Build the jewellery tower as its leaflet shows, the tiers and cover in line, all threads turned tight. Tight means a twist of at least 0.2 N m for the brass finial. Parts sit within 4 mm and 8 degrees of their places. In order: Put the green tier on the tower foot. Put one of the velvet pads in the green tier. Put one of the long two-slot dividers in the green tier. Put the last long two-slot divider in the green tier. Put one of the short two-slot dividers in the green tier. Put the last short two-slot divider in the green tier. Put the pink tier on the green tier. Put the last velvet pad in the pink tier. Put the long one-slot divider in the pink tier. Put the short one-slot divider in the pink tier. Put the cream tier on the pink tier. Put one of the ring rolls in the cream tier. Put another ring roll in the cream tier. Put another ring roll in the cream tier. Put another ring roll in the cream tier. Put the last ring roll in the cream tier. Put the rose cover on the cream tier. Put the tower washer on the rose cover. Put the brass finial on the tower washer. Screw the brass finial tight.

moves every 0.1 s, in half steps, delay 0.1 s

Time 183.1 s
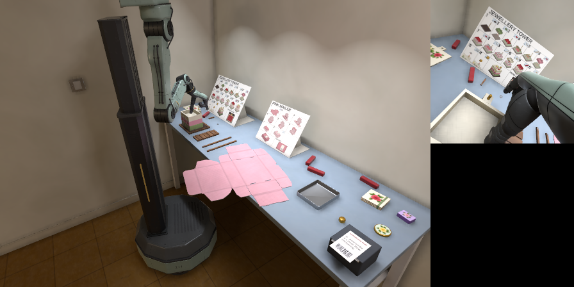C530 R460673659493600503585504553080t520489648i521623649m508553593r486549580e424634556

hold
R510496511500488500500t500501500i500499500m500500499
R517494524500476500500t500505501i500495501
R526494534500462500500t500508501i500493501
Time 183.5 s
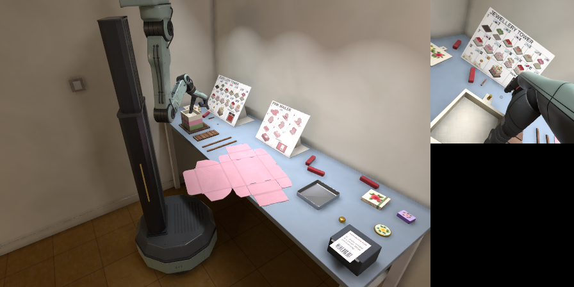C530 R461673661493600502581504558081t519488648i520624649m508552590r486549580e423634558

R533492542501452498500t500510501i500491501
R537490548502448496500t500511500i500490500
R534492549502446496500t500511500i500490500
R531496550501444498500t500511500i500490500
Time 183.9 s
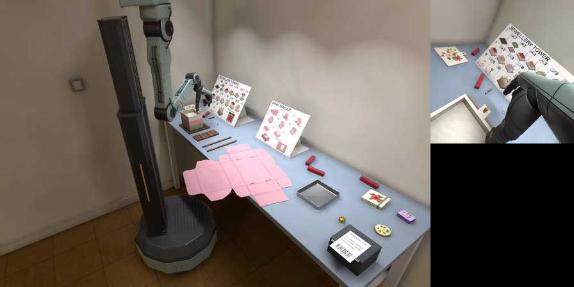C530 R467671669494600500560504580065t520499649i520613650m508552590r486549580e424635566

R528502553501440498500t500510500i500490500
R521508554501438498500t500511500i500489500
R514514555503438499500t500511500i500489500
R507520554503436499500t500510500i500489500
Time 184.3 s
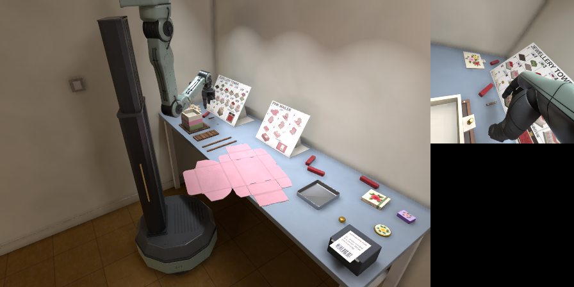C530 R474672682496600497512503599042t520514649i520598650m508552590r486549580e434635585

R501526554504436497500t500509500i500489500
R493534552503438499500t500509500i500489500
R484540552503438499500t500509500i500496500
R480542550503438499500t500503500i500496500
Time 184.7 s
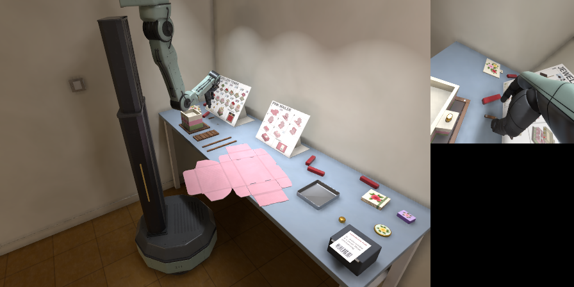C530 R474678693498600498470502595026t520524649i520586650m508552589r486549580e442633596

R479542548503440499500t500503500
R481540544503444499500i500497500
R481534540502452501500t501510498i501490498m500500498r500500498
R484530534502458501500t500502500i500499500m500501500r500499500
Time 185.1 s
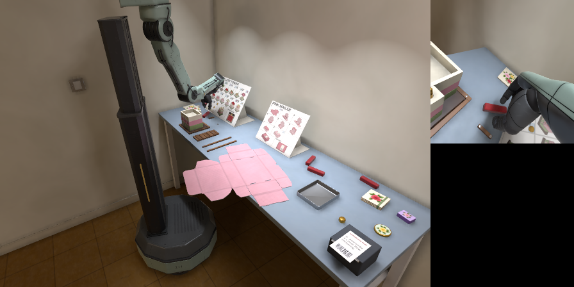C530 R470687704500600499431501572020t519529649i520583650m508552589r486549580e450626613

R487530527503466499500m500500501
R491530518503478499500r500500501
R497524507502490501500
R499512502
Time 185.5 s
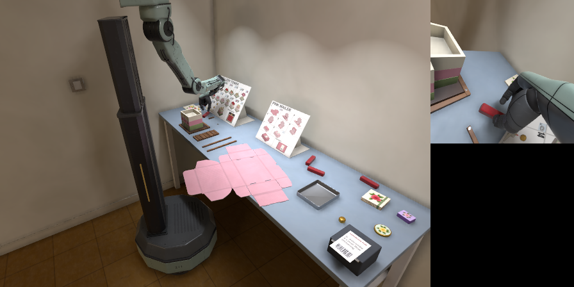C530 R467694710500600500414500552016t520531649i520581650m508552590r486548580e455619625

hold
R500500500501500498500
hold
hold
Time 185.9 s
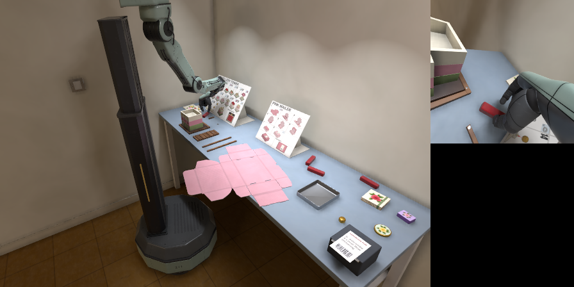C530 R467696710500600500414500551017t520531649i520581650m508552590r486548580e456618626

R501514498
R501528498
R502530501
R502524501
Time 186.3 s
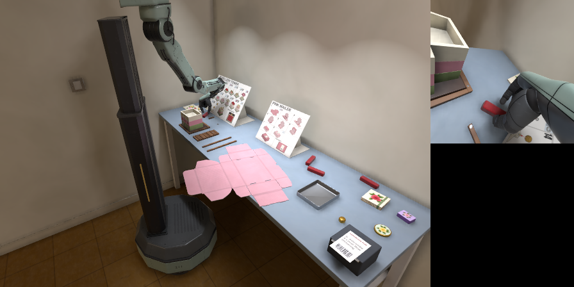C530 R467699710500600500414500551017t520531649i520581650m508552590r486548580e456617627

R500514500
hold
hold
Rt500503500i500499500
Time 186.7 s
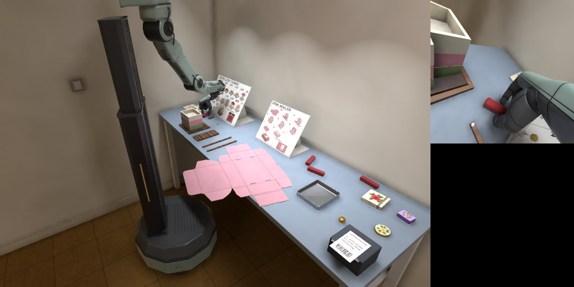C530 R467702710500600500414500551017t520531649i520581650m508552590r486548580e457616629

Rt500506500i500496500
Rt500506500
Rt500505500i501496500
Rt500505500i501495500
